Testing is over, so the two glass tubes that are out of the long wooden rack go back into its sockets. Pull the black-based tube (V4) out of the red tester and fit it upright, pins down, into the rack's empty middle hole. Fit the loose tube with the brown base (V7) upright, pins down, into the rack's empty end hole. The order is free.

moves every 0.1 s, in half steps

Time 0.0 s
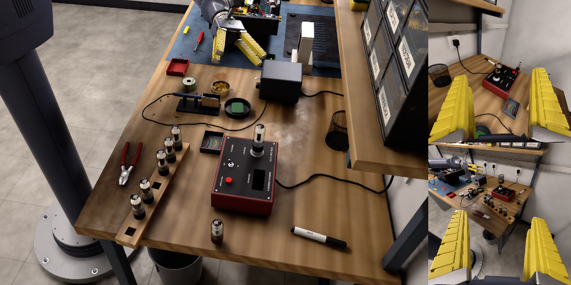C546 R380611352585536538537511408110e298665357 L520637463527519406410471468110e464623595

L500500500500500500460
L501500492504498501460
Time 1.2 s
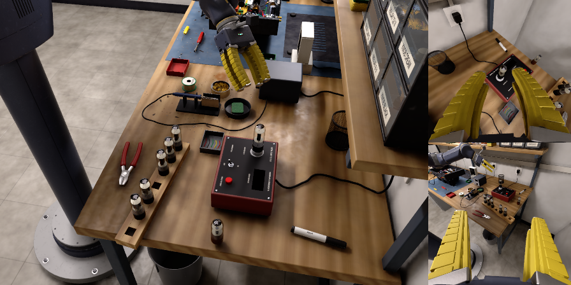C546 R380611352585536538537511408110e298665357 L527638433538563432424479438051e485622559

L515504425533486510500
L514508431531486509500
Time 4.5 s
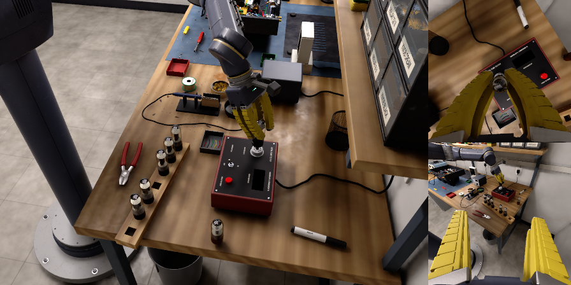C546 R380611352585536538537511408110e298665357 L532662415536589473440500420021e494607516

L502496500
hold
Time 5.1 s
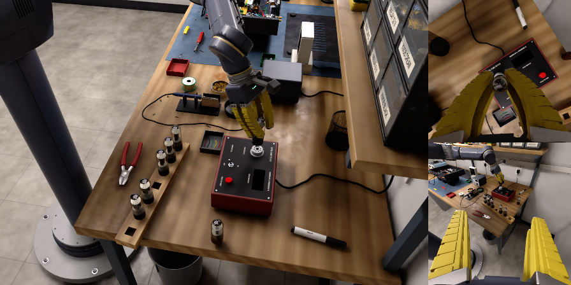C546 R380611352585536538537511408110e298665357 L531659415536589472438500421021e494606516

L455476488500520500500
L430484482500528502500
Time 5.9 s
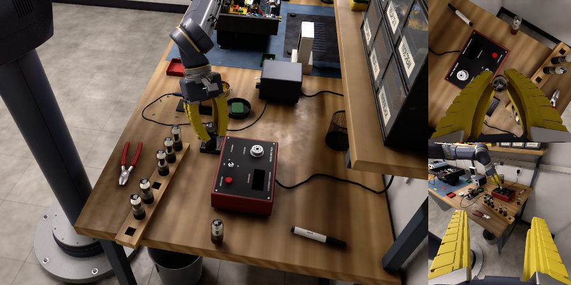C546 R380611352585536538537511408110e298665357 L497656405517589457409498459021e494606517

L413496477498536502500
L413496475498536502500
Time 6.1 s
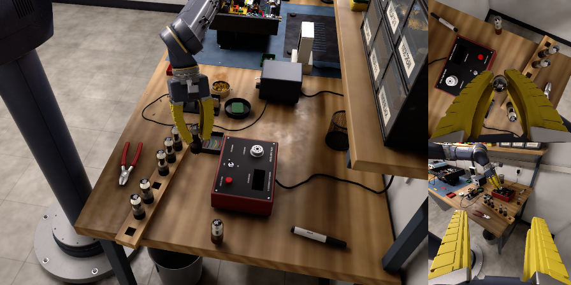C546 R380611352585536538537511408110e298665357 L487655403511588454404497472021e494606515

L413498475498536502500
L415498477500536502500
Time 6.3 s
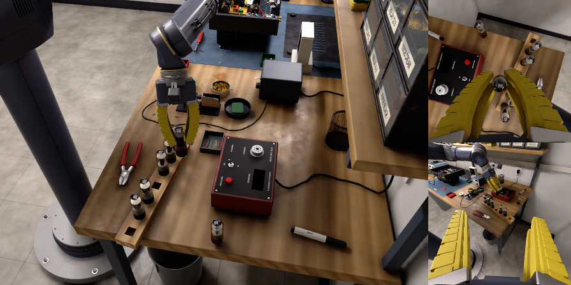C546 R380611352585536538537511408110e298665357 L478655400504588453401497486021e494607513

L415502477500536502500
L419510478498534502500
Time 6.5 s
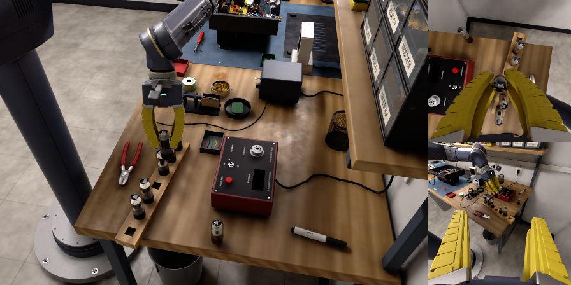C546 R380611352585536538537511408110e298665357 L469655397497588453400497499021e493607509

L440528484498534502500
L465542490498534502500
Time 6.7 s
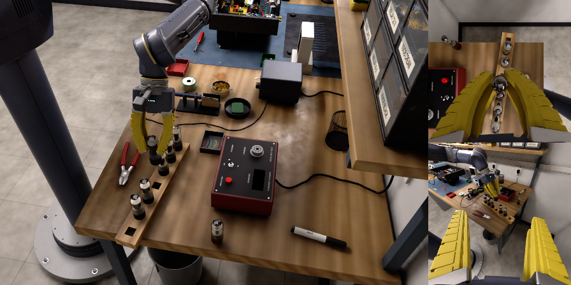C546 R380611352585536538537511408110e298665357 L463659396491588453401496512021e492609507

L487556496498528502500
L496564499500520502500
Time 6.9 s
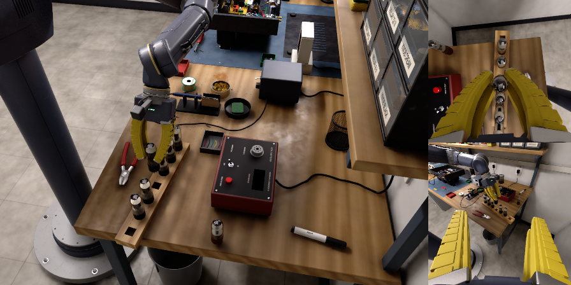C546 R380611352585536538537511408110e298665357 L462666395486587453402496522021e491613507

L500562502500510502500
L500552500
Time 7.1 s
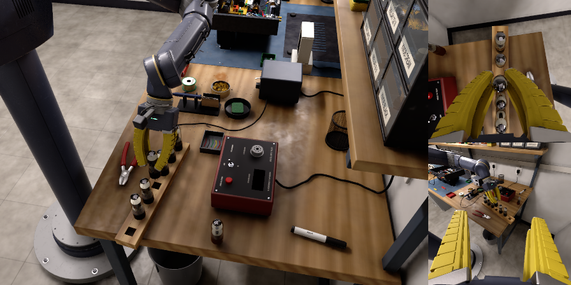C546 R380611352585536538537511408110e298665357 L462672395484587454403495524021e490617507

L500534500
L502514500
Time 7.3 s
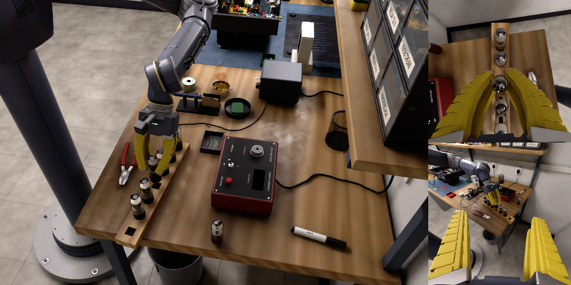C546 R380611352585536538537511408110e298665357 L462675395484587454403495524021e489619507

hold
hold
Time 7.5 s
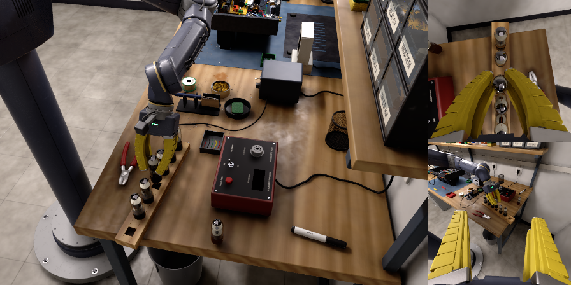C546 R380611352585536538537511408110e298665357 L462675395484587454403495524021e489619507

hold
L500500500
L498504500500500498500
L496508497
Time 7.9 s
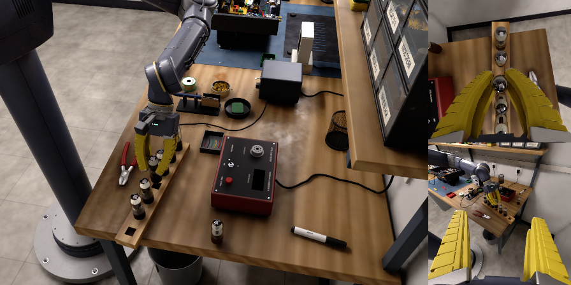C546 R380611352585536538537511408110e298665357 L462676395485587454403496524021e489619507

L496510497
L498512500
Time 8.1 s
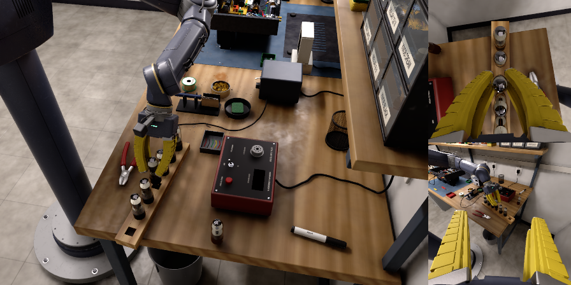C546 R380611352585536538537511408110e298665357 L461677395485587454403496524021e489620507

L498512500
L500510500
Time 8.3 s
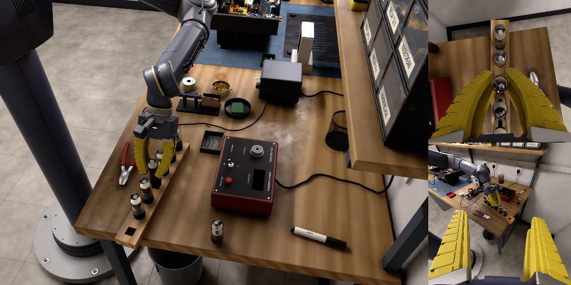C546 R380611352585536538537511408110e298665357 L461678395485587454403496524021e488621507

L500510500
L500512500
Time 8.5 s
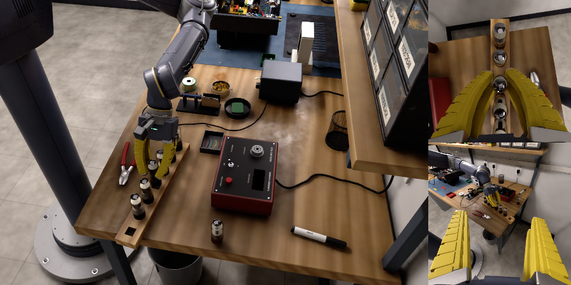C546 R380611352585536538537511408110e298665357 L461679395485587454403496524021e488622507

L500512500
L500512500
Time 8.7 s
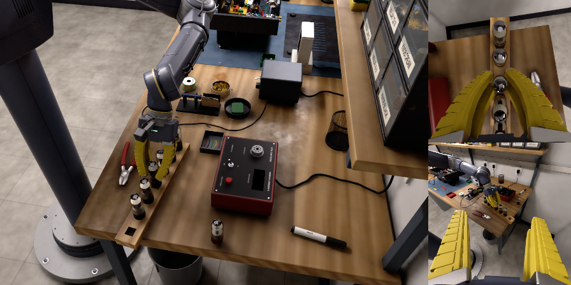C546 R380611352585536538537511408110e298665357 L461681395485587454403496524021e488622507

L500512500
L500510500
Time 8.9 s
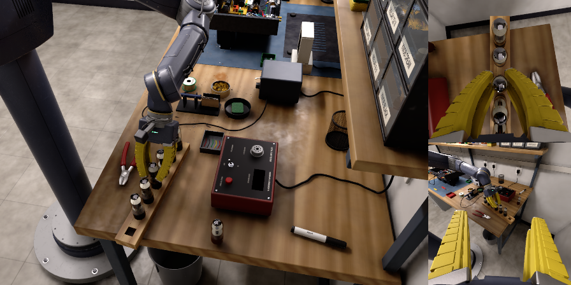C546 R380611352585536538537511408110e298665357 L461682395485587454403496524021e487623507

L500500500
hold
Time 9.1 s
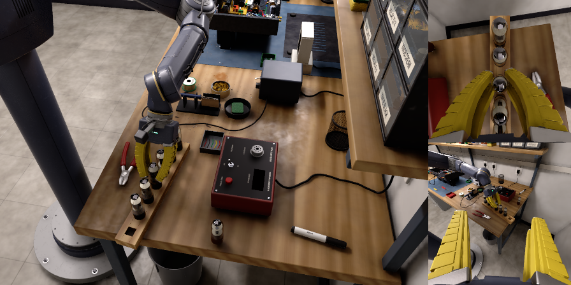C546 R380611352585536538537511408110e298665357 L461682395485587454403496524021e487623507

hold
hold
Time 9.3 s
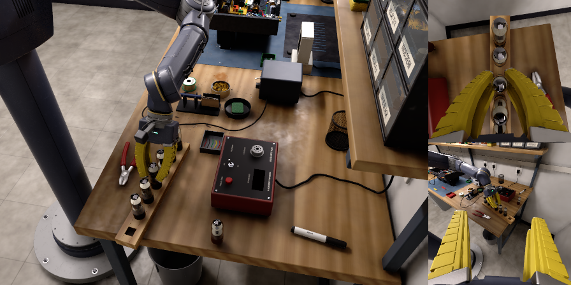C546 R380611352585536538537511408110e298665357 L461682395485587454403496524021e487623507

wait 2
L500500500500500500521
hold
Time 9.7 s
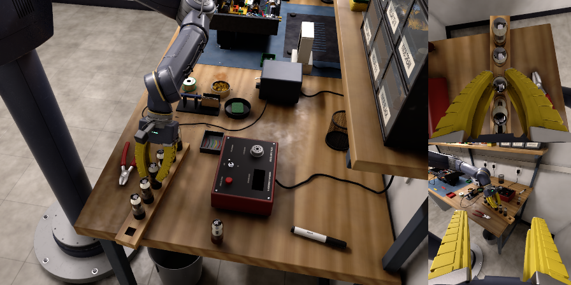C546 R380611352585536538537511408110e298665357 L461682395485587454403496524021e487623507

hold
hold
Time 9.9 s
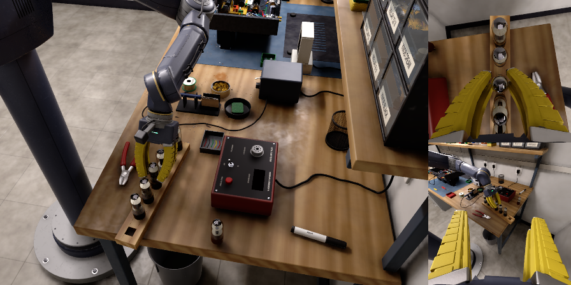C546 R380611352585536538537511408110e298665357 L461682395485587454403496524034e487623507

hold
hold
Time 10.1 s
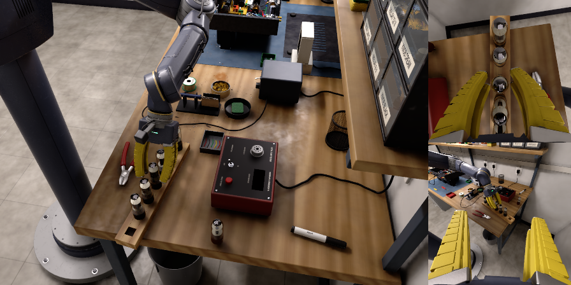C546 R380611352585536538537511408110e298665357 L461682395485587454403496524043e487623507

hold
L500484500
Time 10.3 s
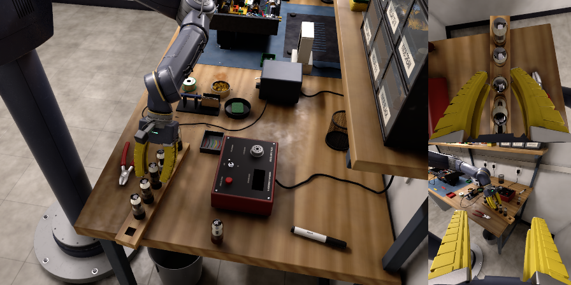C546 R380611352585536538537511408110e298665357 L461682395485587454403496524043e487623507

L500460500
L502430500
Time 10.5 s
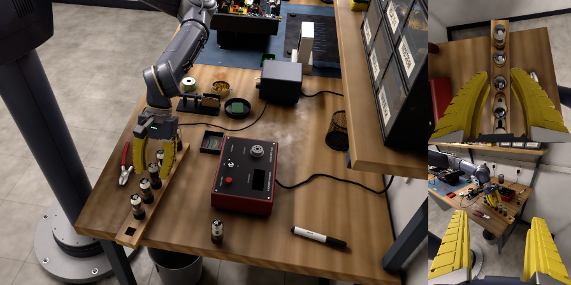C546 R380611352585536538537511408110e298665357 L461676395485587454403496524043e488621507

L504408499
L522414479500492500500
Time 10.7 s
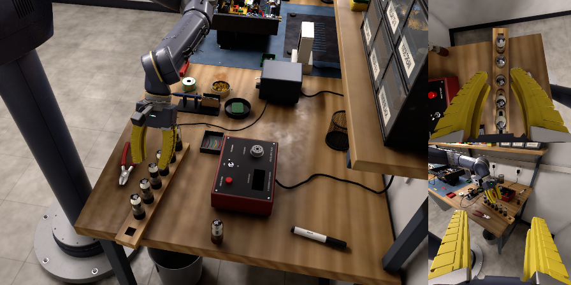C546 R380611352585536538537511408110e298665357 L462665394486587453403496523043e490615506

L546436455500482498506
L565468438502476498500
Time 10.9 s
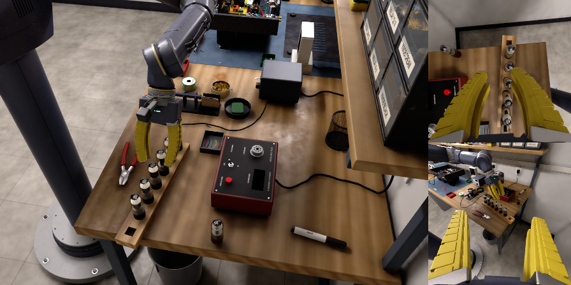C546 R380611352585536538537511408110e298665357 L468660389490588453401497515043e491610503

L577488428500472498500
L580500424500470498500
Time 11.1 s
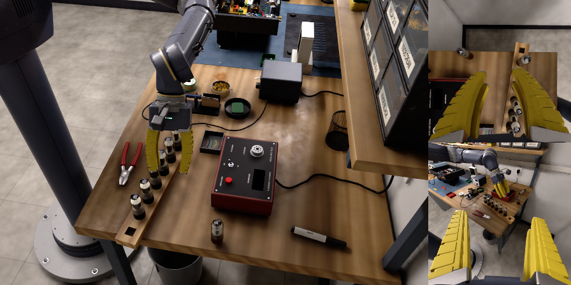C546 R380611352585536538537511408110e298665357 L477659381495588453400497505050e490608496

L582502423500470498500
L582504423501472496500
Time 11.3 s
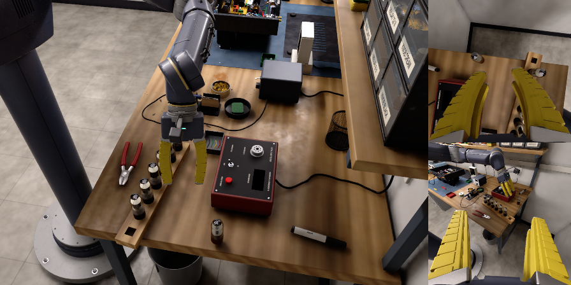C546 R380611352585536538537511408110e298665357 L486659372500588453400497494051e487607489

L582506425501472496500
L575512432499470496500
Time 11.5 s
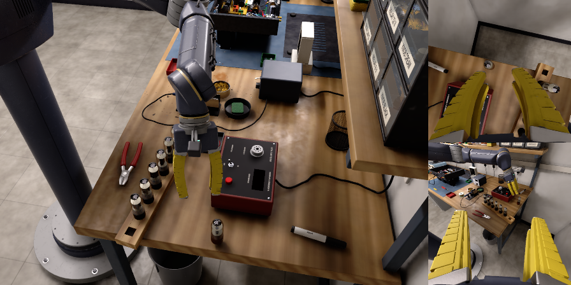C546 R380611352585536538537511408110e298665357 L494660364506588454401498484051e484606480

L565522440499468496500
L543538461501474496500
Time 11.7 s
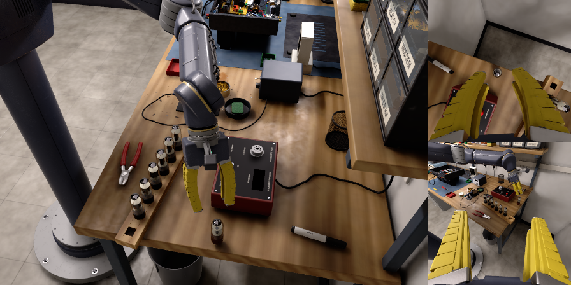C546 R380611352585536538537511408110e298665357 L501663358511588455404498473051e479606472

L519548483501482496500
L504542499
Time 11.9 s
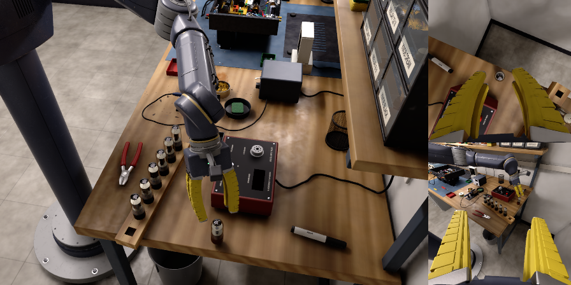C546 R380611352585536538537511408110e298665357 L502668358514589456405499467051e476608468

L500524500
L500508500
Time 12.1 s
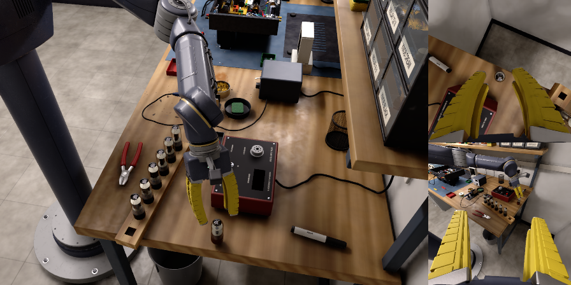C546 R380611352585536538537511408110e298665357 L502670357515588456406500467051e476610468

hold
hold
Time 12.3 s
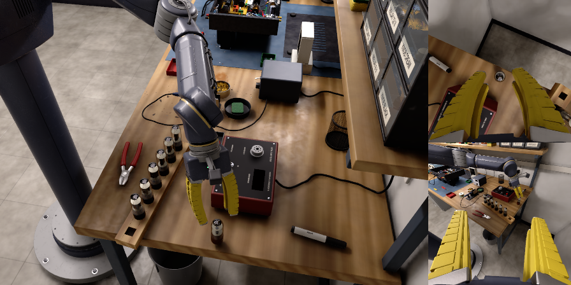C546 R380611352585536538537511408110e298665357 L502670358515588456406500467051e476610468

hold
L503520494
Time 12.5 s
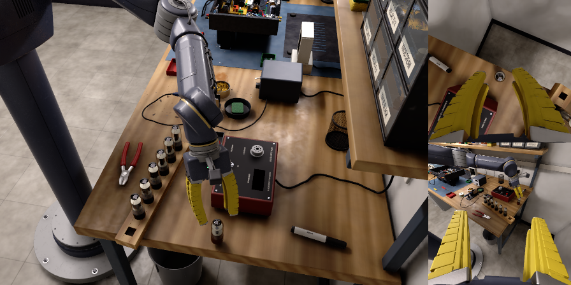C546 R380611352585536538537511408110e298665357 L502670357515588456406500467051e476610468

L506542489
L506556491
